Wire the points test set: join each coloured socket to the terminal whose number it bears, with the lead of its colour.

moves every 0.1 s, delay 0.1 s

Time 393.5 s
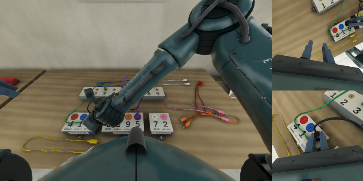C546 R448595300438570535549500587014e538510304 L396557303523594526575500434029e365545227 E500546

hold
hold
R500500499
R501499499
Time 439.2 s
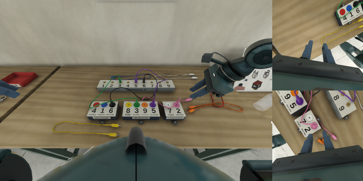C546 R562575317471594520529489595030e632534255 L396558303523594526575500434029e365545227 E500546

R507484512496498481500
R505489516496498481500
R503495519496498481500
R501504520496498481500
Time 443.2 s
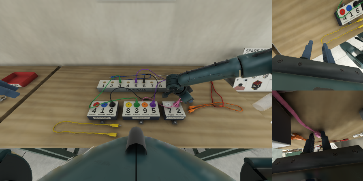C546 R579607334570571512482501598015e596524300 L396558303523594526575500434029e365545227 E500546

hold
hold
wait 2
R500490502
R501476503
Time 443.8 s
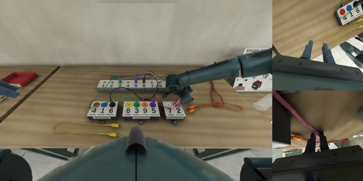C546 R579607334569571512482501598014e596524300 L396558303523594526575500434029e365545227 E500546

R501458503
R501448502501500500500
R500446502505502504500e513472480
R498449501510504508500e517475476
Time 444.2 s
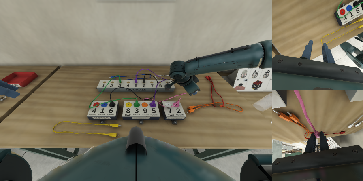C546 R579586335567572514483497598014e601513293 L396558303523594526575500434029e365545227 E500546

R496452500513506511500e519480474
R494454499514506512500e518484475
R491456498514506513500e515487477
R488456497513506514500e513489479
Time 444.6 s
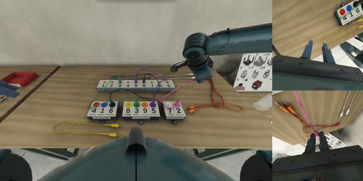C546 R577569335557579523492478597014e607507285 L396558303523594526575500434029e365545227 E500546

R485457497512507514500e510489481
R483458496512507514500
R480460495512507514500
R478461494511507515500
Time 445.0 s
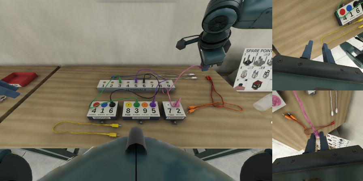C546 R569549333541584534510459590014e612502275 L396558303523594526575500434029e365545227 E500546

R475463494510507516500
R471466494509508516500e495487494
R467469495508508516500e492486497
R464472495508507517500e491487498
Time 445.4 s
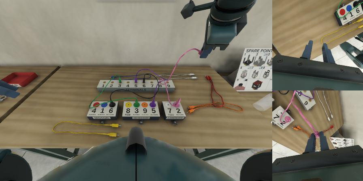C546 R558534331526587542530451582014e610497273 L396558303523594526575500434029e365545227 E500546

R462476496508507517500e490488501
R459481497507507517500e488489503
R457487498506507518500e486490506
R455491499506507518500e485491507
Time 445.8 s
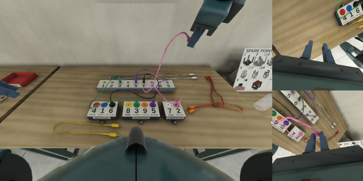C546 R543526329511587549548452574014e606493274 L396558303523594526575500434029e365545227 E500546

R455495501505507518500e484493509
R454499503504507518500e484495511
R454502505504507519500e484497512
R455505507504507519500e484498513
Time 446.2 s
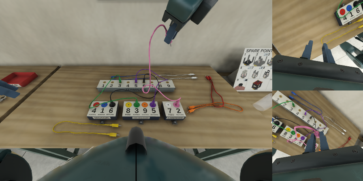C546 R521525330492583555569464563014e597489278 L396558303523594526575500434029e365545227 E500546

R456507509503506519500e483500514
R457508512502506519500e483502515
R458511515501506520500e483505517
R459512517500506519500e482507518
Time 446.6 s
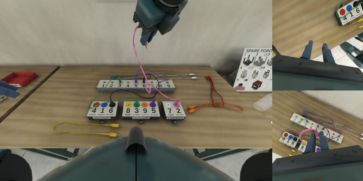C546 R503528335475577559582484555014e590490285 L396558303523594526575500434029e365545227 E500546

R459514520500505517500e479508520
R462515521500503514500e477509519
R476510515500502508500e485507512
R491503506
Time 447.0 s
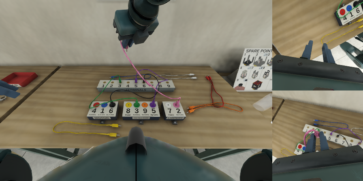C546 R488534342464571560586500551014e581493292 L396558302523594526575500434029e366545227 E500546

hold
hold
hold
hold
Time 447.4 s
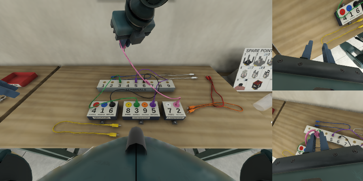C546 R488534342464571561586500550014e581493292 L396558303523594526575500434029e365545227 E500546

R501500500
hold
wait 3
R483510513
R466521526
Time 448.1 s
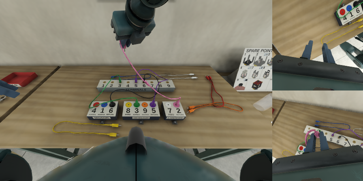C546 R487534343464571561586500550014e579493294 L396558303523594526575500434029e365545227 E500546

R459530532
R462533530e460517519
R467538526e464519516
R472543523e468523515
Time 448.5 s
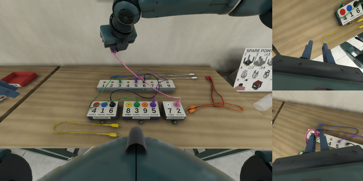C546 R471547355465571560586500550014e561501302 L396558303523594526575500434029e365545227 E500546

R477549518e473527514
R482553513e477528512
R487556507e482529510
R491555504e486527508
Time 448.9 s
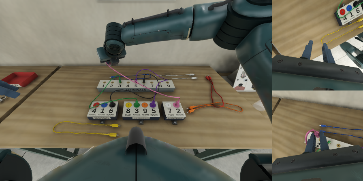C546 R463565361464571561586500550014e553510306 L396558303523594526575500434029e365545227 E500546

R495546502
R498533501
R500518499
R500506499
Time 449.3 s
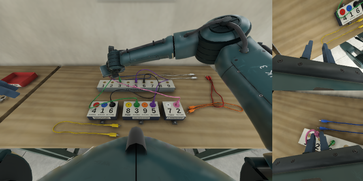C546 R460585362464571561586500551014e548520309 L396558303523594526575500434029e365545227 E500546

hold
hold
R500508502
R500516503
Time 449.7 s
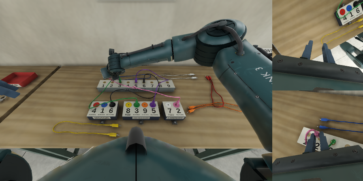C546 R460585362464571561586500551014e548521309 L396558303523594526575500434029e365545227 E500546

R500518502
R500511501
R500506500
hold
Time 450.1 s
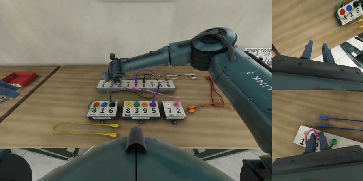C546 R460592363464571561586500551014e548525310 L396558303523594526575500434029e365545227 E500546

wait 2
R499500500
R499502501
R499504500
R500507500
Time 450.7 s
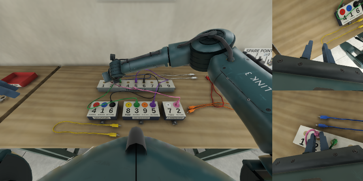C546 R460592363464571561586500551014e547525310 L396558303523594526575500434029e365545227 E500546

R500509500e497502500
R500510500
hold
R500506501
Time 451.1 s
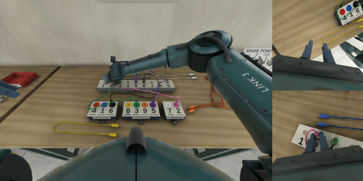C546 R460595363464571561586500551014e547526310 L396558303523594526575500434029e365545227 E500546

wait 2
R500507501
R500511501
R500514501
R500515501
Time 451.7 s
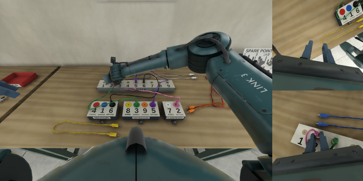C546 R460596363464570561586500551014e546528311 L396558303523594526575500434029e365545227 E500546

R500514501
hold
hold
R500505501
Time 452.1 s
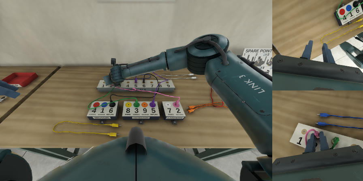C546 R460597363463569562586500551014e546528311 L396558303523594526575500434029e365545227 E500546

R500499501
R500498501
hold
hold
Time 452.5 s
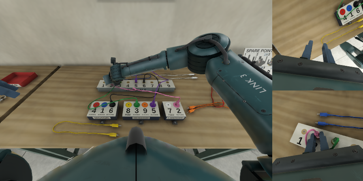C546 R460596363464571560586500551014e547527310 L396558303523594526575500434029e365545227 E500546

hold
R500498501501500500516
hold
hold
hold
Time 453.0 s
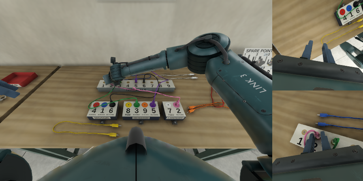C546 R460596363464571561586500551028e547527310 L396558303523594526575500434029e365545227 E500546

R500500499
R503494493
R507485487
R512476479e517477497
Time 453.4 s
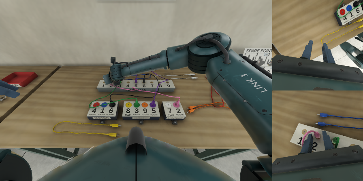C546 R460595362464571561586500551029e548526310 L396558303523594526575500434029e365545227 E500546

R515471474499501501500e521472495
R518466474496502504500e527473494
R521466478492504507500e534478493
R526469482490506510500e539484492
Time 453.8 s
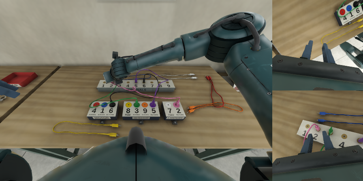C546 R468581352463571559587505549030e560514308 L396558303523594526575500434029e365545227 E500546

R530475484488508512500
R533480485486508512500
R535483486486508511500
R536486486486509511500
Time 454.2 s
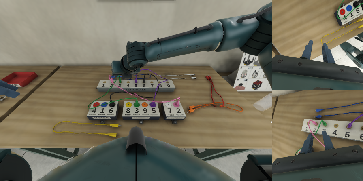C546 R481571345457575551589527536030e579512304 L396558303523594526575500434029e365545227 E500546

R537488487486509511500e544501482
R538490488485509510500
R539491488485509509500
R539493488485509509500
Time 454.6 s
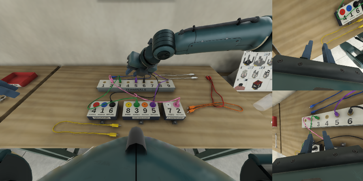C546 R496565339452577541587546516030e597513295 L396558303523594526575500434029e365545227 E500546

R540495489485509509500
R540496489485509508500e536512473
R540497489485508508500e532511472
R540498490484509507500
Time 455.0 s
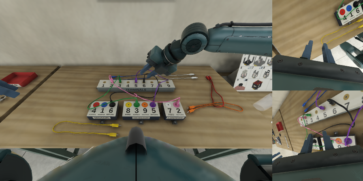C546 R513563334446578531581558494030e613518284 L396558303523594526575500434029e365545227 E500546

R540499490484509507500
R540500491484509506500
R540501491484509506500
R540503491483509506500
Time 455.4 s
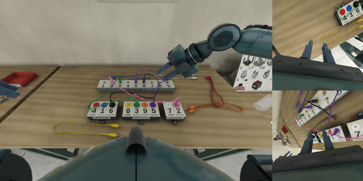C546 R530563330442579520573561469030e623525272 L396558303523594526575500434029e365545227 E500546

R540504491483509505500
R540505491483509504500
R540506491484509504500
R540508491483509503500
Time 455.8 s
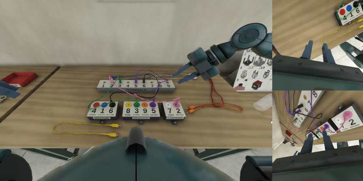C546 R547565326438578509563556446030e629530262 L396558303523594526575500434029e365545227 E500546

R540510492483509502500e506504483
R539512493483508502500
R538513493483508502500
R537517492482509501500
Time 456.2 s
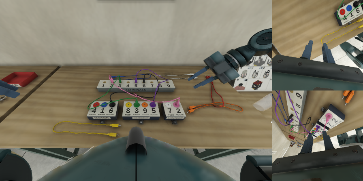C546 R564569323436576498553542426030e631532255 L396558303523594526575500434029e365545227 E500546

R537519493482509501500
R534523494482508501500
R532526494483508500500
R526531495483508499500
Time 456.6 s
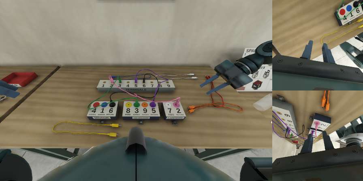C546 R577576320434574488543524413030e632535254 L396558303523594526575500434029e365545227 E500546

R521533496483508498500
R513532498487505499500
R507526499493503499500
R503515500497501499500
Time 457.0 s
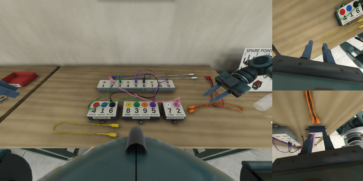C546 R587590318433570477533502406030e631537257 L396558303523594526575500434029e365545227 E500546

R501506500
hold
hold
R485505495500499500486e499497498
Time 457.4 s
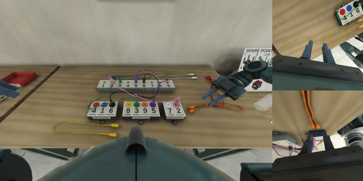C546 R587593318433571477533500405030e631537258 L396558303523594526575500434029e365545227 E500546

R471511490
R464513487501498500500
R465514487501498500500
R466514487500498500500
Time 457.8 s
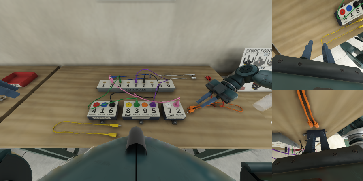C546 R576597314434571476535500406016e631538258 L396558303523594526575500434029e365545227 E500546

R468514488
R479517492500499500500
R492518497
R500516500
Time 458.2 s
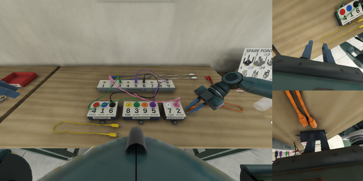C546 R565604310434571474537500407016e630539260 L396558303523594526575500434029e365545227 E500546

R501511501
R500506501
hold
hold
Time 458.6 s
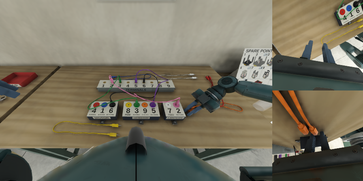C546 R565607310434571474537500407016e630540261 L396558303523594526575500434029e365545227 E500546

R502501497500496500500
R504499493500491500500
R506499489500485499500e498496508
R507499489501482499500e496495511
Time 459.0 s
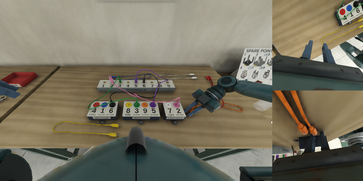C546 R566607309435570470542500409016e630540261 L396558302523594526575500434029e365545227 E500546

R507499491501481500500
R507500493500482500500
R505500496500489500500
R501500499500496500500
